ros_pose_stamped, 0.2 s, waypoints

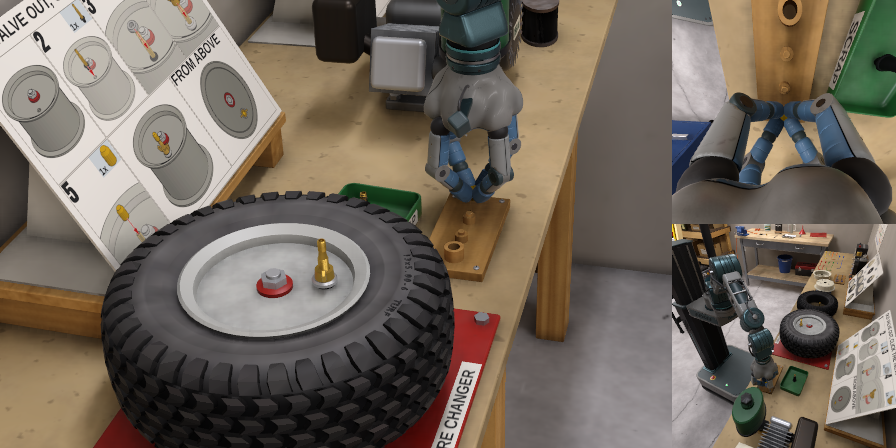R 585 -301 41, 0 0 -100, 82 -57 0, 6, tips 0 -13 154, 12 0 155, 0 12 155, -12 0 155. Camera 201 777 734, 39 -74 -54, -90 -43 -7
pose: {position: {x: 0.5848, y: -0.3010, z: 0.0412}, orientation: {x: 0.885, y: 0.465, z: 0.001, w: 0.002}}
gripper: {position: 0.0056}
thumb: {thumb_x: 0.0000, thumb_y: -0.0126, thumb_z: 0.1544}
index: {index_x: 0.0122, index_y: 0.0000, index_z: 0.1550}
middle: {middle_x: 0.0000, middle_y: 0.0120, middle_z: 0.1550}
ring: {ring_x: -0.0123, ring_y: 0.0000, ring_z: 0.1551}

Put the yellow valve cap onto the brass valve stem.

pose: {position: {x: 0.5855, y: -0.2817, z: 0.0639}, orientation: {x: 0.834, y: 0.551, z: 0.001, w: 0.002}}
gripper: {position: 0.0000}
thumb: {thumb_x: 0.0000, thumb_y: 0.0092, thumb_z: 0.1396}
index: {index_x: -0.0230, index_y: 0.0000, index_z: 0.1272}
middle: {middle_x: 0.0000, middle_y: -0.0228, middle_z: 0.1273}
ring: {ring_x: 0.0228, ring_y: 0.0000, ring_z: 0.1272}
